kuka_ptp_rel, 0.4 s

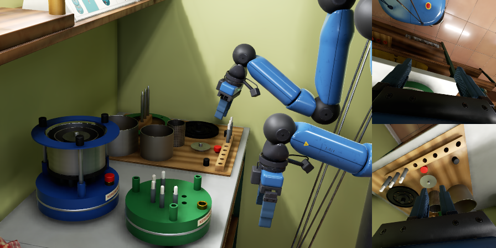R joints 6 -9 135 -4 -110 14, 396 -266 173, 26 -10 -96, 38 93 1, 26. L joints 6 -25 135 0 -106 -6, 281 235 100, 6 0 -100, 0 100 0, 94. Torso joints 731. Base. Camera 429 1271 719, 5 -93 -36, -100 -8 5

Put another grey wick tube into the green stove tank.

R: PTP_REL {A1 15.69, A2 -1.02, A3 -3.99, A4 2.33, A5 1.76, A6 -3.85}
